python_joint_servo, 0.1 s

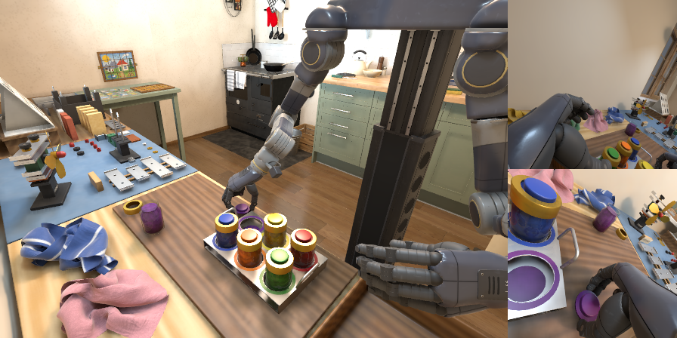R joints 86 30 -126 110 -13 -82 77, 391 -199 27, 1 -1 -100, 87 -50 1, 45, tips 15 14 124, 24 74 125, 6 74 125, -10 40 65, -21 39 58. L joints 88 22 -55 91 100 -84 -14, 434 252 236, 7 -92 -38, -95 6 -32, 76, tips 15 -1 124, 21 -93 126, 4 -92 125, -12 -92 121, -28 -94 108. Torso joints 640. Base. Camera 757 375 524, -52 -72 -47, -81 59 0
right.servo_j([1.493, 0.527, -2.195, 1.927, -0.218, -1.431, 1.341])
right.gripper.move(0.045)
right.move_thumb(0.015, 0.014, 0.124)
right.move_index(0.024, 0.074, 0.125)
right.move_middle(0.006, 0.074, 0.125)
right.move_ring(-0.010, 0.040, 0.065)
right.move_little(-0.021, 0.039, 0.058)
left.servo_j([1.537, 0.385, -0.953, 1.593, 1.747, -1.464, -0.252])
left.gripper.move(0.076)
left.move_thumb(0.015, -0.001, 0.124)
left.move_index(0.021, -0.093, 0.126)
left.move_middle(0.004, -0.092, 0.125)
left.move_ring(-0.012, -0.092, 0.121)
left.move_little(-0.028, -0.094, 0.108)
torso.move(0.640)
base.move(0.000, 0.000, 0.000)

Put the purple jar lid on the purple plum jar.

right.servo_j([1.481, 0.523, -2.161, 1.948, -0.211, -1.455, 1.314])
right.gripper.move(0.029)
right.move_thumb(0.016, 0.025, 0.123)
right.move_index(0.024, 0.069, 0.125)
right.move_middle(0.006, 0.069, 0.124)
right.move_ring(-0.010, 0.040, 0.062)
right.move_little(-0.020, 0.039, 0.056)
left.gripper.move(0.077)
left.move_index(0.021, -0.093, 0.125)
left.move_little(-0.028, -0.095, 0.107)
